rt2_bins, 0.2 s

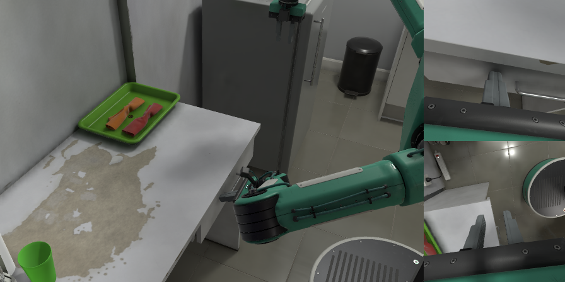R 569 -277 1071, -1 0 -100, -100 2 1, 30. L 605 153 688, 83 0 -56, -1 -100 -1, 0. Base. Camera 260 1058 1692, 31 -72 -62, -92 -40 1

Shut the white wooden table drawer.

0 128 128 128 128 128 128 186 129 128 128 128 128 128 251 128 128 128
